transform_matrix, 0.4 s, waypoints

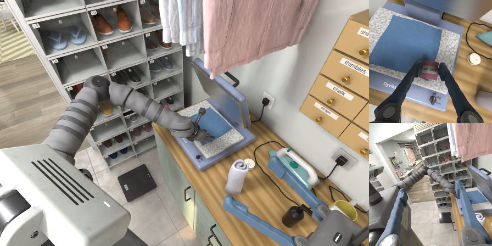R 292 -225 1376, 25 96 -7, 96 -26 -11, 124. L 648 64 940, 62 -15 -77, -23 -97 0, 42. Camera 71 -229 1755, 53 40 -75, 58 -82 -2
right matrix: 0.125 0.959 0.254 0.292 0.038 -0.260 0.965 -0.225 0.991 -0.111 -0.069 1.376; gripper: 0.124
left matrix: 0.751 -0.229 0.619 0.648 -0.177 -0.973 -0.145 0.064 0.636 0.000 -0.772 0.940; gripper: 0.042

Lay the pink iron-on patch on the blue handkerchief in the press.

left matrix: 0.750 -0.191 0.634 0.736 -0.148 -0.982 -0.120 0.116 0.645 -0.004 -0.764 0.926
